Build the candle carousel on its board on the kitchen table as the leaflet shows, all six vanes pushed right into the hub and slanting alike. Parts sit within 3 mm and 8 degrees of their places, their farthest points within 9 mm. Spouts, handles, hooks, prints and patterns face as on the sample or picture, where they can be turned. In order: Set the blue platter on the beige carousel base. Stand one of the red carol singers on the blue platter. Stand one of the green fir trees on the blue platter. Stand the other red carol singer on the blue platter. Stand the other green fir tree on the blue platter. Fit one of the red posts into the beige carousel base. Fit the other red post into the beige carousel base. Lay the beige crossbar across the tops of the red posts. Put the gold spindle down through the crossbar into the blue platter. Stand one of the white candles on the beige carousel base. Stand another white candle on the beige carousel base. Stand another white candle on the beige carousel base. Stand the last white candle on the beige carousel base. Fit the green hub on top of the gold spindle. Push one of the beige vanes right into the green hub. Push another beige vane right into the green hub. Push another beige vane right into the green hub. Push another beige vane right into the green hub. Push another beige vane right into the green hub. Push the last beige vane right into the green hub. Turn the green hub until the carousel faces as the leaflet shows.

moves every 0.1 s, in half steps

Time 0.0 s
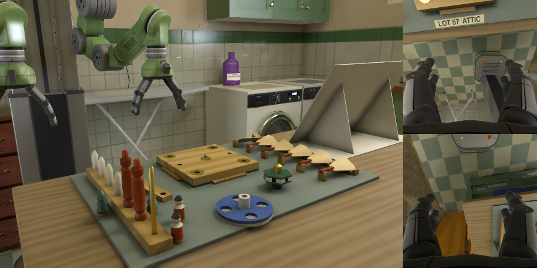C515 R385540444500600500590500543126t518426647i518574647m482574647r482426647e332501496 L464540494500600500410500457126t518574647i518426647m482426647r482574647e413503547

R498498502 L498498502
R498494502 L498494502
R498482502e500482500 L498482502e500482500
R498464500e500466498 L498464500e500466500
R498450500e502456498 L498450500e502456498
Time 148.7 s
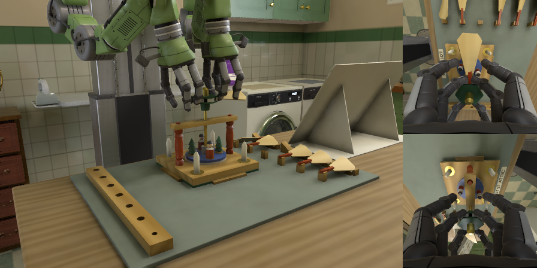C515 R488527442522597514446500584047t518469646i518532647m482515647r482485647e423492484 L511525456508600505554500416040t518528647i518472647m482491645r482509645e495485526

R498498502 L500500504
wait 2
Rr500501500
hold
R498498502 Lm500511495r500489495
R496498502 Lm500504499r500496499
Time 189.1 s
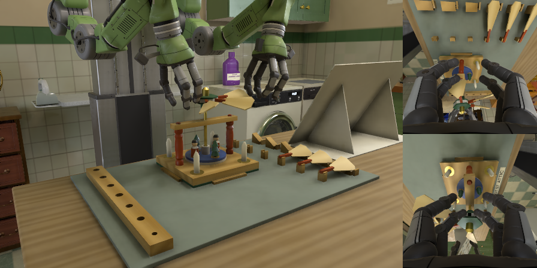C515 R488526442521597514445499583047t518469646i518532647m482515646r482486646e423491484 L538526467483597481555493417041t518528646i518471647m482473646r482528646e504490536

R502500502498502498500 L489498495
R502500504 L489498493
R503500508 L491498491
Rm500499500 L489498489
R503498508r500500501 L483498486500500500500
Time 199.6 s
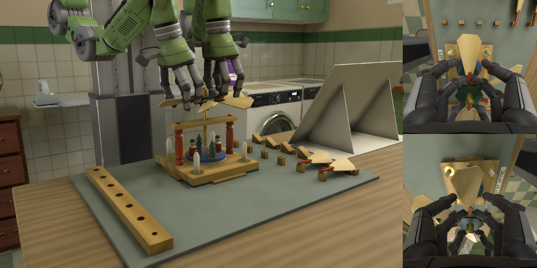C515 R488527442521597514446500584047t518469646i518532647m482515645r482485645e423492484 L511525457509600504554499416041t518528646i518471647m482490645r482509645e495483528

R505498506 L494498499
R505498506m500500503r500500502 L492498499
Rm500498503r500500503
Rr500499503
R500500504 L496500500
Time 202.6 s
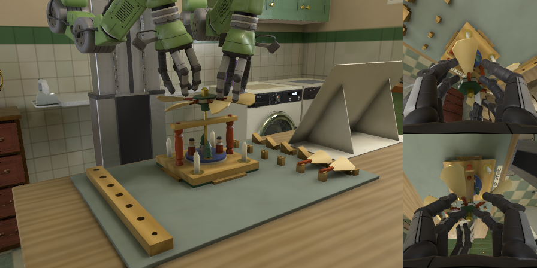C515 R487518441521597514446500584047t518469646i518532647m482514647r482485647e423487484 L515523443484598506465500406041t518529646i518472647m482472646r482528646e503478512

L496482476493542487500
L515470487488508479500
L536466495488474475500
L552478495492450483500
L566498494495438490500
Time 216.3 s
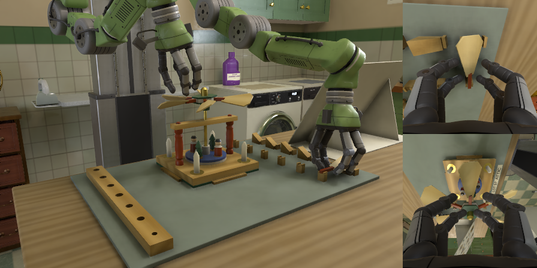C515 R487518441522597514445500584047t518469646i518532647m482515646r482486647e424487483 L575566430494598482554488417041t518528646i518472647m482482646r482518646e532485500

Lm500517495r500483495
Lm500515496r500485496
Lm500513496r500486496
Lm500515494r500485494
Lm500515493r500485493
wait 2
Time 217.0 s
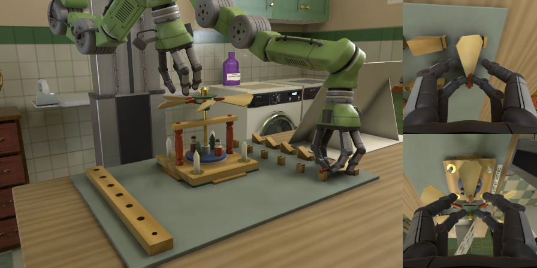C515 R487518441522597514445500584047t518469646i518532647m482515646r482486647e424487483 L575566430494598482554488417041t518528646i518472647m482491645r482509645e532485500

R498508502 L496486502
R496516500 L496472504
R494528501e496514504 L491452509
R494536501e494518505 L478438520e480514524
R496532502 L457440538
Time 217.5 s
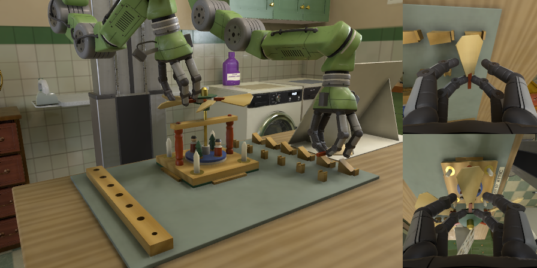C515 R487525441522597515445499584047t518469646i518532647m482515646r482486647e422490484 L572555433494598482554488417041t518528646i518472647m482491645r482509645e529487504

R498522504 L439454558
R498508504 L432458564500502500500
L430462567
L430462567502502502500
L430464565
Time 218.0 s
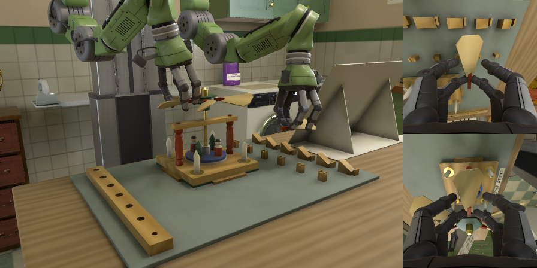C515 R487527442522597515445500584047t518469646i518532647m482515646r482486647e422492484 L554543450495598481553487416041t518528646i518472647m482491645r482509645e514497522

L430464565502502502500
L430464565502504502500
L427462563
L425460555
L421456531
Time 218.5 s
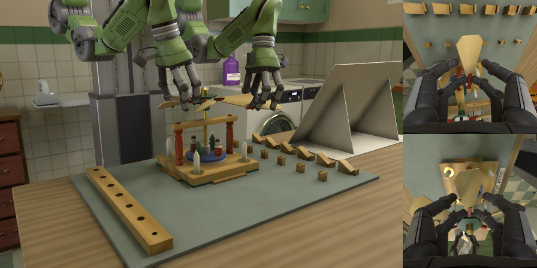C515 R487527442522597515445500584047t518469646i518532647m482515646r482486647e422492484 L534533466495598482552487416041t518528646i518472647m482491645r482509645e500497538

L418456505502502502500
L422466483
L433478470
R500500500 L453490474
L470496485
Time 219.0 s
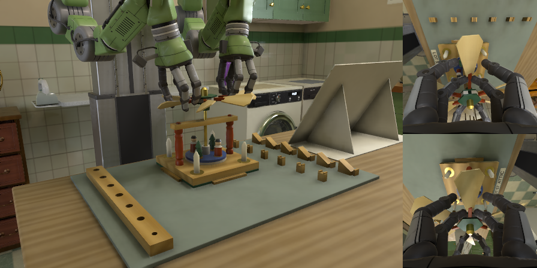C515 R487527441522597515445500584047t518469646i518532647m482515646r482486647e422492484 L518526461495598483551488415041t518528646i518472647m482491645r482509645e496493539

L484498495
hold
hold
hold
hold
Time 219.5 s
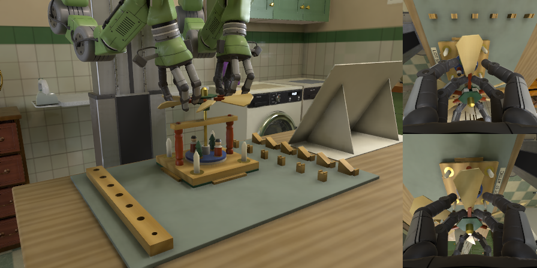C515 R487527441522597514445500584047t518469646i518532647m482515646r482486647e422492484 L517526460494598483551488415041t518528646i518472647m482491645r482509645e496493539

hold
L500500500
L500500500
hold
hold
R500498504 L496498496504500500500
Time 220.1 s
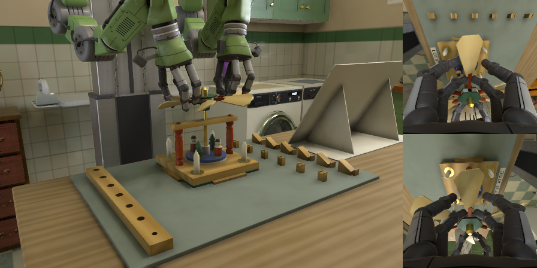C515 R487527441522597514445500584047t518469646i518532647m482515646r482486647e422492484 L517526460494598483551488415041t518528646i518472647m482491645r482509645e496493539

R504498504498500500500 L491496491508498501500
R504500504 L487496491
R502500504 L485498493
R503498506 L484498495500498500500
R505498506r500499500 L482498496
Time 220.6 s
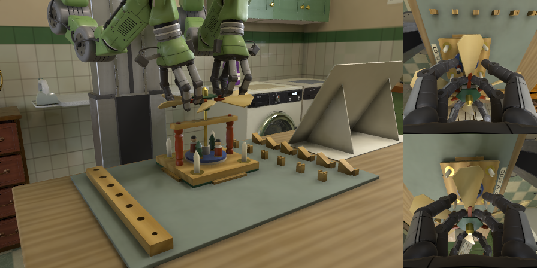C515 R488527442522597513445500584047t518469646i518532647m482515646r482486647e423493484 L514526458494599487553492415041t518528646i518472647m482491645r482509645e496491535

R505498506 L482500496498496500500
R505498506m500499501 L483500493498496500500
Rr500499501 L488500495500498500500
hold
R498498502 L496500500
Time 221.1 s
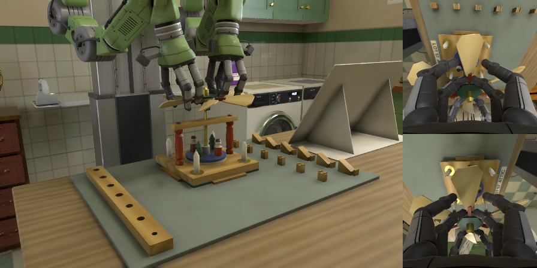C515 R488527442521597513445501584047t518469646i518532647m482514647r482485647e423492484 L511526457495599487555492417041t518528646i518472647m482491645r482509645e496491535

R496500500 L498500504
R496500500
Rm500501499r500501499 L500498502
Rr500501499
hold
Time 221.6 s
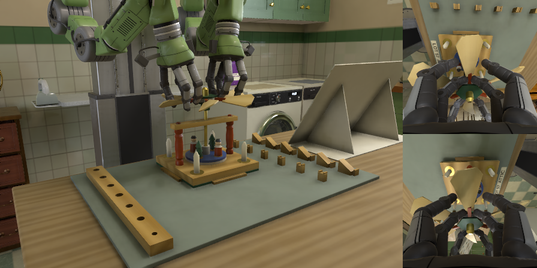C515 R488527442522597514445500584047t518469646i518532647m482515646r482486646e423492484 L512526457494599486555492417041t518528646i518472647m482491645r482509645e496491535

Rt500505500i500495500m500512500r500488500 Lm500511495r500489495
Lm500504499r500496499
R496496500 Lt500501500i500499500m500499500r500501500
R496486500 L500488504t500502500i500498500m500499500r500501500
R498474502500502500500 L505474506t500503500i500497500m500499500r500502500
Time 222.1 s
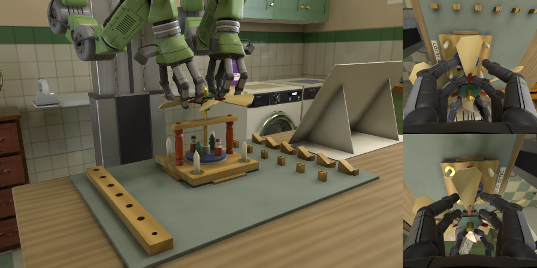C515 R488525441522597514445500584037t518474646i518527647m482526646r482474647e423492484 L512524457494599486555491417043t518530646i518471647m482489645r482511645e496490535

R505456506502508496500 L520458504t500503500i500497500m500498500r500502500
R515446511503516494500 L540450502504500500500m500493500r500507500
R532462519507528487500 L568464496506500497500t500499500i500501500m500487501r500513501
R549484528508540481500 L591486490508500497500t500498500i500503500m500486501r500514501
R553498529508544477500 L601496487510500497500t500497500
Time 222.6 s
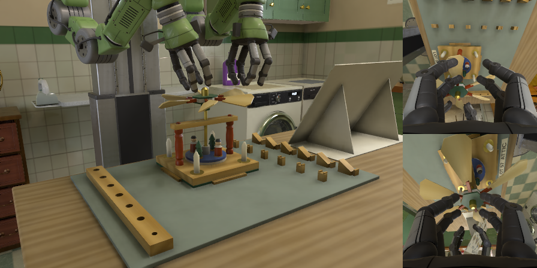C515 R496516446536593511468501595037t518474646i518527647m482526646r482474647e424494484 L529516456495599491554495416044t518530646i518470647m482476646r482524646e501483528

R549500528506540477500 L603496485508500497500r500506501
R532506521505528484500 L593496487508500497500t500498500m500497500e546474458
R515512515503516492500 L579496491506500495500e541470464
R503508508 L556496495504498496500e530478475
L534496497e518490482
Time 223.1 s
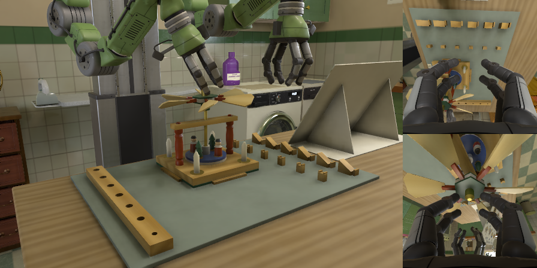C515 R503518450546589506486500599037t518474646i518527647m482526646r482474647e422502487 L550516453496600498555500416041t518528646i518472647m482472646r482528647e513475518

R496500502 L514498499500500498500e509498491
Le502500496
hold
hold
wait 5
Rt500505500i500495500m500495500r500505500
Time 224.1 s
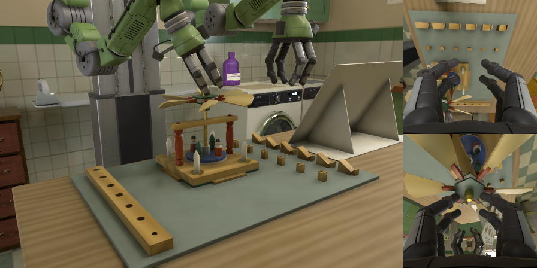C515 R503518450546588506486500599037t518474646i518527647m482526646r482474647e422502487 L552516453497600497555500416041t518528646i518472647m482472646r482528647e514475517

Rt500511500i500489500m500489500r500511500
Rt500512500i500488500m500488500r500512500
Rm500492500r500508500
Rt500509497i500487495m500487495r500513495
Rt500520490i500471485m500472485r500528485
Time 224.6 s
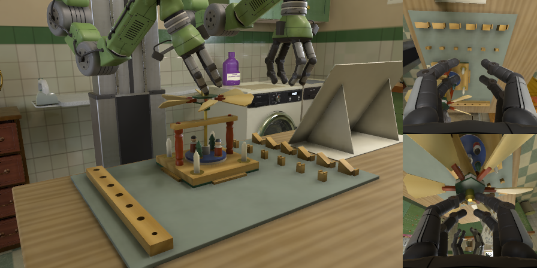C515 R503518450546589506486500599014t518486647i518516647m482513646r482487646e422502487 L552516453497600497555500416041t518528646i518472647m482472646r482528647e514475517

Rt500530481i500458471m500461472r500539472
Rt500531480i500457469m500467475r500533475
Rt500531481i500456469m500466476r500534476
hold
Rr500534476
Rr500534475
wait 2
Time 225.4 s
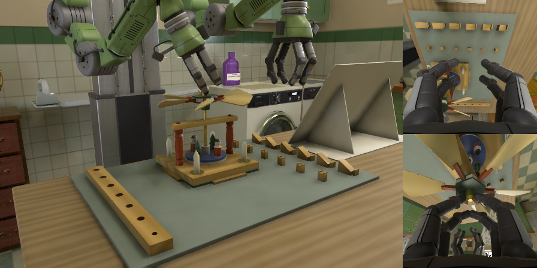C515 R503519450546588506486500599010t518488645i518514645m482505642r482495642e422502487 L552516453497600497555500416041t518528646i518472647m482472646r482528647e514475517

R500506500502500504500
R502514498505502508500i500456470m500467476r500533476
R500514498503512506500
R498512498502522502500 L498500502
R498512500502526500500
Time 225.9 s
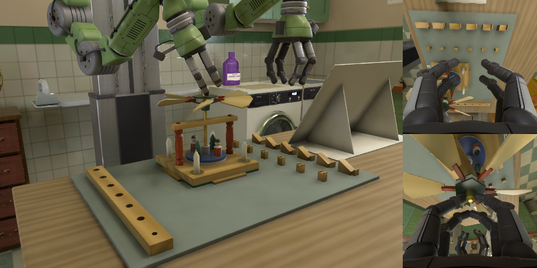C515 R503519449544590504494498600010t518488645i518514645m482505642r482495642e423502487 L551516453497600497555500416041t518528646i518472647m482472646r482528647e514475517

R498512500500526502500
R498512498500524502500
R498512498502524500500
R496512500502522500500
R496512500500518500500
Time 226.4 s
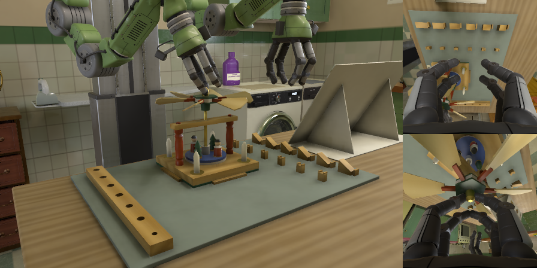C515 R503519448544590495516498599010t518488645i518514645m482505642r482495642e422504489 L551516453497600497555500416041t518528646i518472647m482472646r482528647e514475517

R496512502500512500500
R496510502500508500500
R498504502
R500500502
R500498502
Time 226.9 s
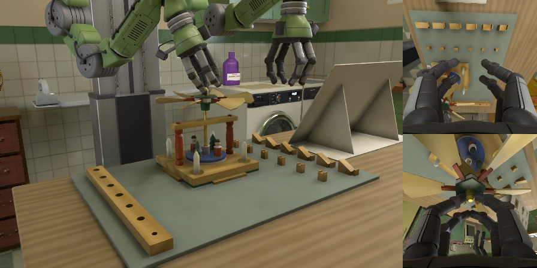C515 R503519448543590492522498597010t518488645i518514645m482505642r482495642e422504489 L551516453497600497555500416041t518528646i518472647m482472646r482528647e514475517

hold
R496500502500500500500
hold
hold
hold
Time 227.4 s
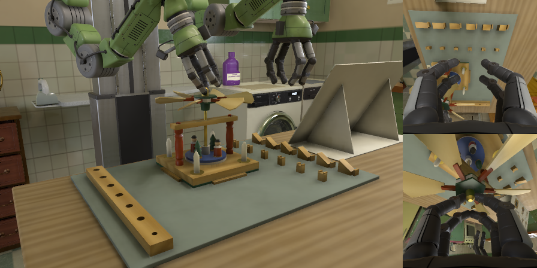C515 R503519448543590492522498597010t518488645i518514645m482505642r482495642e422504489 L551516453497600497555500416041t518528646i518472647m482472646r482528647e514475517

R498506500
R498514500502498500500
R496514500502494500500
R496512502500490500500
R498512502500492500500t501529483i499456469r500533475
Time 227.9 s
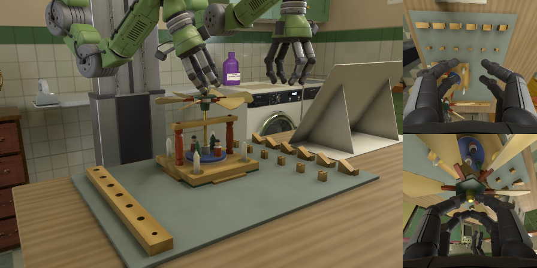C515 R503519448544590494517498598010t518489645i518514645m482505642r482495642e422504489 L551516453497600497555499416041t518528646i518472647m482472646r482528647e514475517

R500512500500494500500
R500506500
R498500502
R498500502
hold
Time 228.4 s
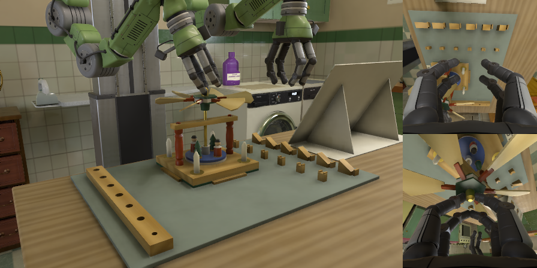C515 R503519448544590495515497599010t519488645i518514645m482505642r482495642e422504489 L552516453497600497555500416041t518528646i518472647m482472646r482528647e514475517

hold
R498498504
R498496504500498500500
R498496502498488500500
R498498502498478500500
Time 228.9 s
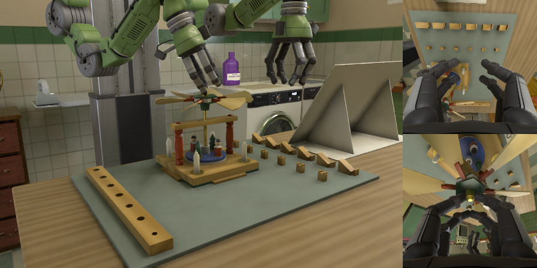C515 R503519448544590497509498600010t519488645i518514645m482505642r482495642e422503489 L551516453497600497555500416041t518528646i518472647m482472646r482528647e514475517

R498498504500472500500
R498498504500472500500
R498498502500474500500
R498498504500476500500
R498498504500478500500
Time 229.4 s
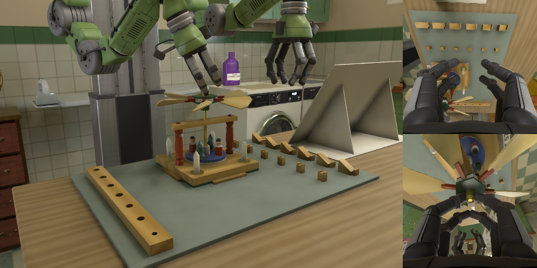C515 R503519449543590508485498599010t519488645i518514645m482505642r482495642e424501486 L551516453497600497555500416041t518528646i518472647m482472646r482528647e514475517

R498498502500480500500
R498502502500488498500
R496506502500494498500
R496504502
R498502502
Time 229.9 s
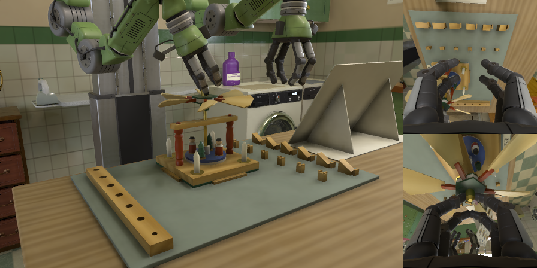C515 R503519450543589512476498597010t519488645i518514645m482505642r482495642e424501485 L551516453497600497555500416041t518528646i518472647m482472646r482528647e514475517

hold
R498500500
hold
hold
R498508502498500502500
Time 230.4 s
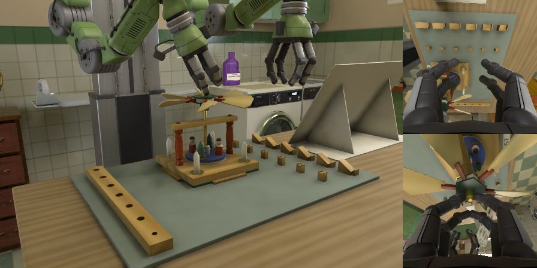C515 R503519450543590512476498597010t519488645i518514645m482505642r482495642e424501485 L551516453497600497555500416041t518528646i518472647m482472646r482528647e514475517

R498516502498502502500
R498516502500506500500
R498514500500510500500
R500514500500512502500
R500514500502512502500
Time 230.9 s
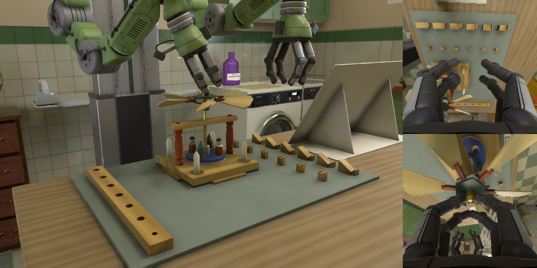C515 R503519449543590508483499599010t518488645i518514645m482505642r482495642e424501486 L551516453497600497555499416041t518528646i518472647m482472646r482528647e514475517

R498514500502508500500t500530482i501456469m500466475r500534475
R498514500502506500500
R498508502
R498502504
R498500502
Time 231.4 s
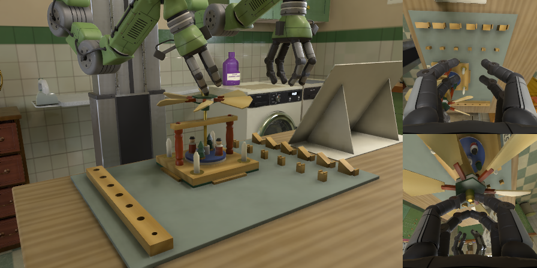C515 R503519449543590507487498599010t518488645i518514645m482505642r482495642e424501486 L551516453497600497555500416041t518528646i518472647m482472646r482528647e514475517

hold
hold
R498502502
hold
R498500502498500498500
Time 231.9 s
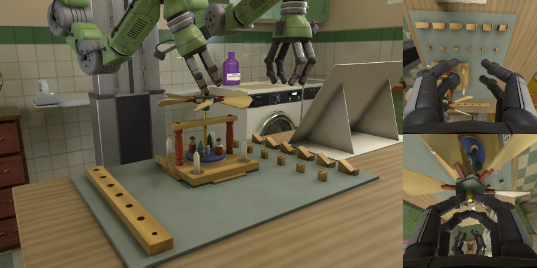C515 R503519449543590507487499599010t518488645i518514645m482505642r482495642e424501486 L551516453497600497555500416041t518528646i518472647m482472646r482528647e514475517

R498498502498498498500
R498498502498492500500
R498500502500484500500
R498504502500486500500
R498508502
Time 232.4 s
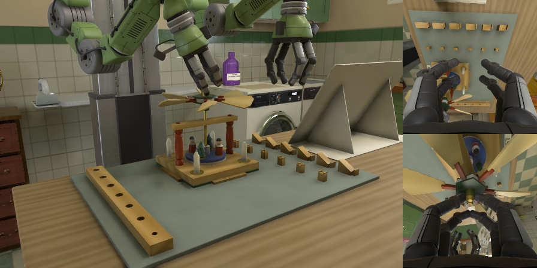C515 R503519449542590510478500598010t518488645i518514645m482505642r482495642e424501486 L551516453497600497555500416041t518528646i518472647m482472646r482528647e514475517

R498504504500498500500
R498502502
R498502502
hold
hold
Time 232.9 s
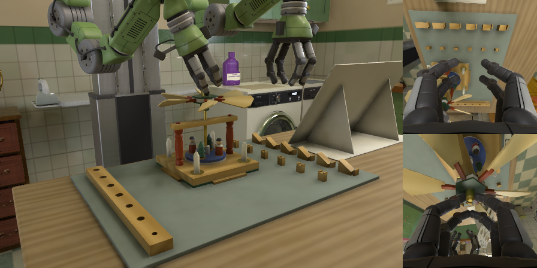C515 R503519450542590510477500597010t518488645i518514645m482505642r482495642e424501485 L551516453497600497555500416041t518528646i518472647m482472646r482528647e514475517

hold
L493498491
Ri501456469m500467475 L484498475
Ri501456469 L472500452498500504500
Ri501456469 L462500431497500506500
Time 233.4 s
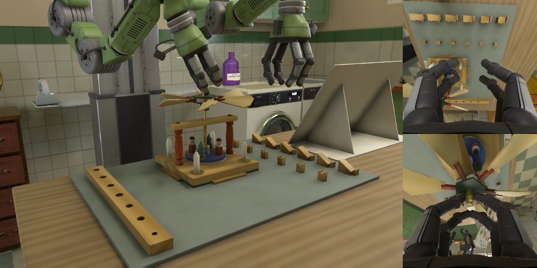C515 R503519450542590510477500597010t518488645i518514645m482505642r482495642e424501486 L547516445495600497555500416040t518528646i518472647m482472646r482528647e514474513

Ri501456469 L454500416497500506500
Ri501456469 L450500410494500505500
Ri501456469 L447500406492500505500
Ri501456469 L447500406495500507500
Ri501456469 L447504408495500507500
